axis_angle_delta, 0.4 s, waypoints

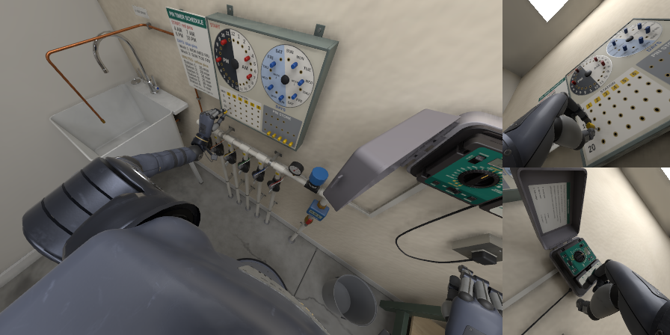R 384 -310 1084, 94 -13 -32, 35 31 88, 11, tips 15 28 125, 16 64 125, 6 44 75, -10 40 66, -21 39 60. L 549 514 1036, 100 -2 0, 0 0 -100, 1, tips 15 -35 124, 16 -57 125, 6 -45 63, -10 -42 56, -22 -42 51. Base. Head 36 55. Camera 108 42 1517, 46 34 -82, 59 -81 0

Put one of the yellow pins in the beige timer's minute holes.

right position: 0.0 0.0 0.0; gripper: 1.1; thumb: 0.1 0.0 0.0; index: 0.0 0.0 0.0; middle: 0.0 0.0 0.0; ring: 0.0 0.0 0.1; little: 0.0 0.1 0.0
left position: 2.2 -0.1 0.0; gripper: 0.0; thumb: 0.2 -1.2 -0.4; index: 0.2 1.2 -0.4; middle: 0.0 0.0 0.0; ring: 0.0 0.0 0.0; little: 0.0 0.0 0.0
base: 0.0 0.0 0.0
